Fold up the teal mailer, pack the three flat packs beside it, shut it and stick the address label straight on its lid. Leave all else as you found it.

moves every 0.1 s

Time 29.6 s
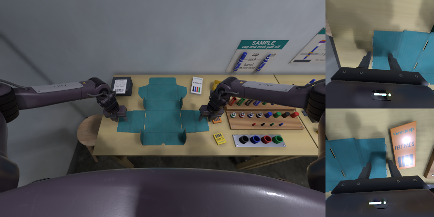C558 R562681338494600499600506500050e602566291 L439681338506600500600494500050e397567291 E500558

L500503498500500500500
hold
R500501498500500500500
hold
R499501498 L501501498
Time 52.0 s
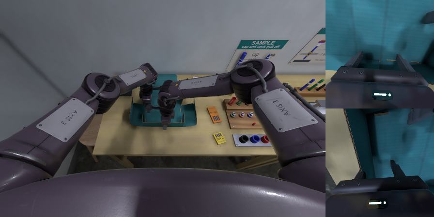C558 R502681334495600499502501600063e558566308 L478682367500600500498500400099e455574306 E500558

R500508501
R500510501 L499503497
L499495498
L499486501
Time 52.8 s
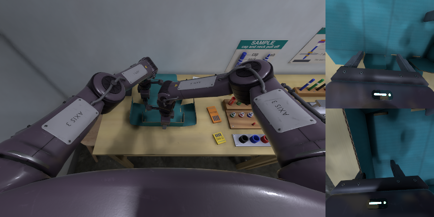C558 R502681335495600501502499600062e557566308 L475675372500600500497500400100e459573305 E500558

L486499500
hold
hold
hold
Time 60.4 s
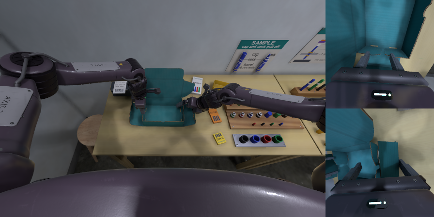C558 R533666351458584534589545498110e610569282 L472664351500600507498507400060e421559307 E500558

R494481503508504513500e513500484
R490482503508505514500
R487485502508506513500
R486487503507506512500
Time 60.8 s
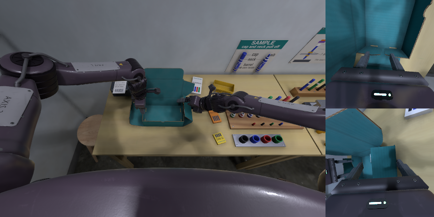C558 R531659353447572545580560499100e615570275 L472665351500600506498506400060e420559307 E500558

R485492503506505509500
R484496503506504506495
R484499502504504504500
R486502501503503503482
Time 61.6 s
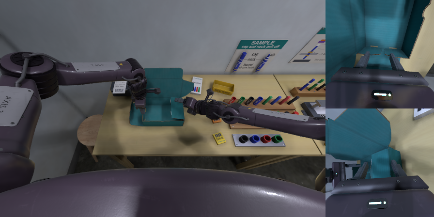C558 R524657355444558558571570499068e613575274 L472665351500600506498506400060e420559307 E500558

R502508499500500492500
R499507499500499490497
R499509499499499486500
R498510499499500483500e488497517
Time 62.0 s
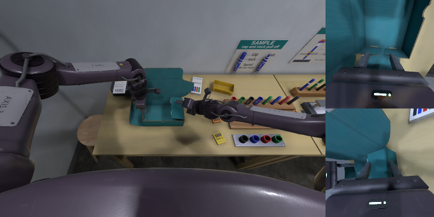C558 R525660354453567558582558499053e612575277 L472665351501600506498506400060e421559307 E500558

R496508500500500481500
R496507500499500481497
R497508500499500481500
R498509500500500481497
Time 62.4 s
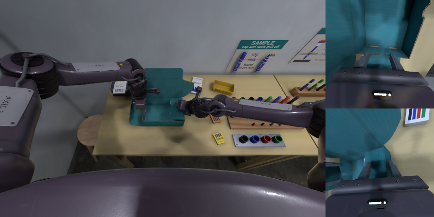C558 R524663354474577558594533499050e605575284 L472665351501600506498506400060e421559307 E500558

R499511500500500482500
R499513499500500482497e473506519
R500515499500500483500e472507518
R500517500499500486495
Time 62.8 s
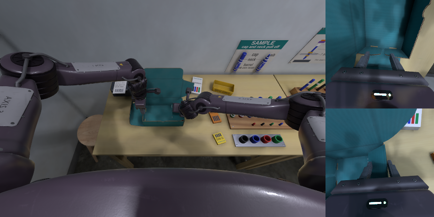C558 R524668354493581558599510499045e595577292 L472665351501600506498506400060e421559307 E500558

R501516500499500492500
R501514499500500497490
R503512499500500499492
R501512498499500500490
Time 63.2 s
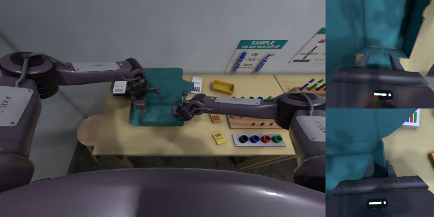C558 R525674355501582558600500499032e591580294 L472664351500600507498507400060e420559307 E500558

R504510498499500500490
R507507499500500500468
R509504499
R509502499
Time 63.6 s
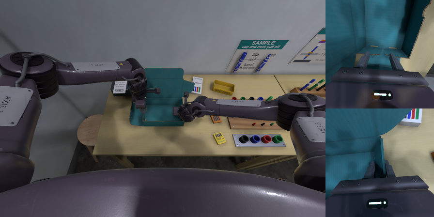C558 R527676354500582558600501499025e593580292 L473664351501600506498506400059e421559307 E500558

R508501500
hold
hold
hold
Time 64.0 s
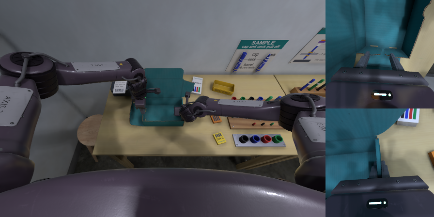C558 R528676354500582557600500499009e594579292 L472664351501600506498506400059e421559307 E500558

hold
hold
R501502500500501500506
R501503500
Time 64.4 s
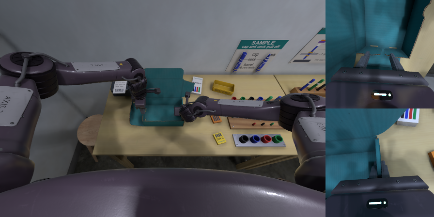C558 R529676354500582557600500499009e594579292 L472664351501600506498506400059e421559307 E500558

R501507500
R501511500
R501515500e492504503
R501517500500500500506
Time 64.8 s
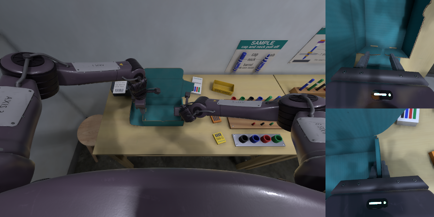C558 R528677355501582558600500499009e593580293 L472665352501600507498507400059e421559308 E500558

R501519500
R501519500500500500510
R500518500501500499504
R499517501502500499497
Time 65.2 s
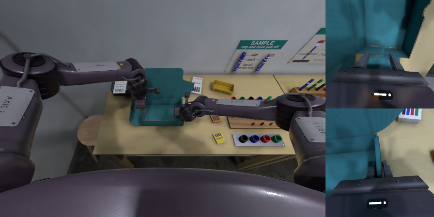C558 R528678355500583556600501499020e592580294 L472665352501600507498507400060e421559308 E500558

R499519501
R499519501
R499520502
hold
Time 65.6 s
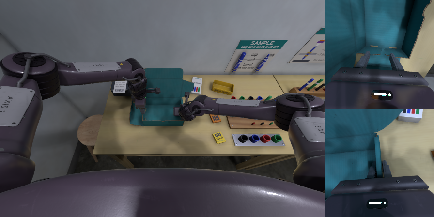C558 R528679356500584554600501499017e592581295 L472665352501600507498507400059e421559309 E500558

hold
R500513502505501499483 L499497493499500500540
R499507502 L499486490499499500540
R500506502 L499480494499494498540
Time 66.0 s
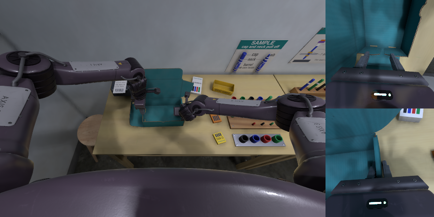C558 R528678354500584554600501499017e592580293 L472662349500600506499506400061e419557307 E500558

R499506502505501499500 L500482495499488496540
L500485495499484494540
L500487496498483494527
L499488497498483494500
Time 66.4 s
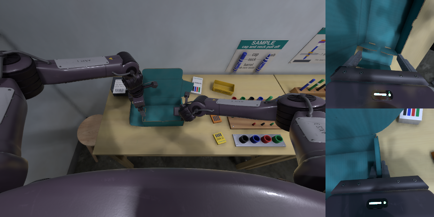C558 R528678355500583555600500499010e592580293 L472655347507600505521503402110e413556304 E500558

L498488497498482494500
L496489497498482494500
L494490498498483493500
L491492498498483493500e483500490
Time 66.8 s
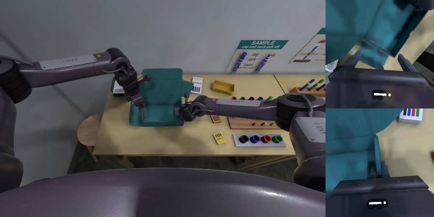C558 R528678355500583555600500500009e592580293 L471650346515599505546497411110e405557300 E500558

L490493499498483494500
L490495500499483494500
L489497500499483494500
L488501501498483494500
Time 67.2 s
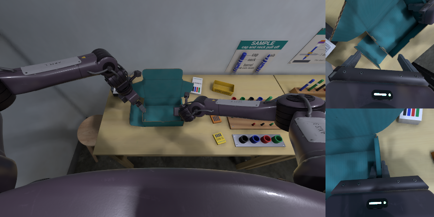C558 R528678355500583556600500499009e592580293 L466648346523597508567490427110e397558294 E500558

L490504502498483494500
L493508503498482494500
L496510503499482494500
L498512503499483494500
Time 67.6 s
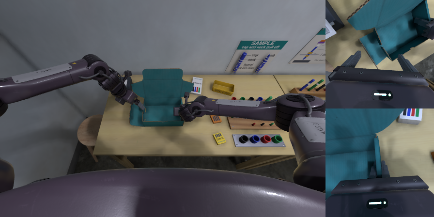C558 R528678355500583555600500499009e592581293 L463651347529595512583481448110e392562290 E500558

L500512503498483494500
L501513503498483494500e497509495
L502513504499483494500e497508495
L502513503499483494500e498510495
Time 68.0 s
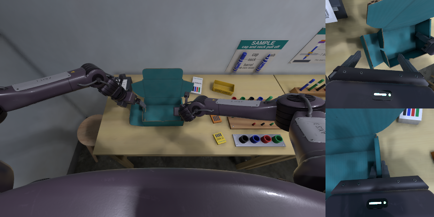C558 R528678355501583555600500499009e592580293 L463656349534592518592472472110e390565287 E500558

L502512503499483494500e498511494
L501513503499483494500e499511495
L501515504499485495500
L501521504499491497500
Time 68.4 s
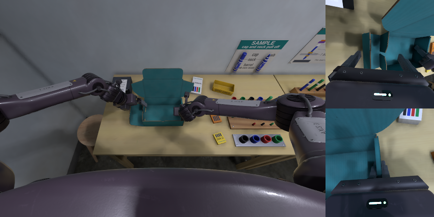C558 R528678355501583555600500499009e592580293 L463662351536590525593463496110e389570284 E500558

L502524504
L502517502
hold
hold
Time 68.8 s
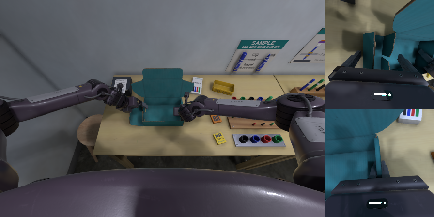C558 R528678355501583555600500499009e592580293 L464669352537589526593462499110e392574285 E500558

L500499500
L500501500
L500507500500499500500
L501512499500498500500
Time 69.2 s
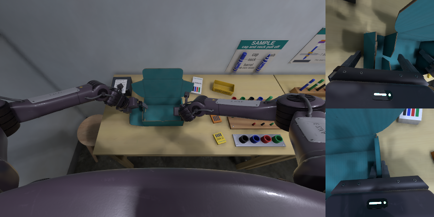C558 R528678355501583555600500499009e592580293 L463671352536589526593462500110e392574285 E500558

L505508499
L509499500
L509488501503499497500
L507482502505498494490
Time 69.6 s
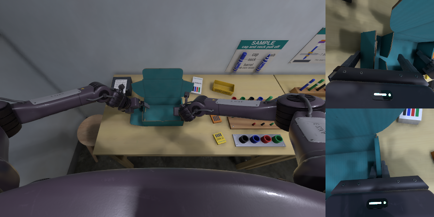C558 R528678355501583555600500499009e592580293 L466669352539588529591460500110e392575285 E500558

L504480502507497491500
L503479503508496488500e484496483
L505481503508495486500
L509483503508495486500
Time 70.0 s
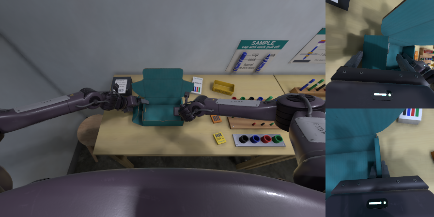C558 R528678355501583555600500499009e592580293 L468661353551575542583444500100e386574278 E500558

L512485503508495487500
L514487503507495488500
L515491503506495491500
L514495503506495494495
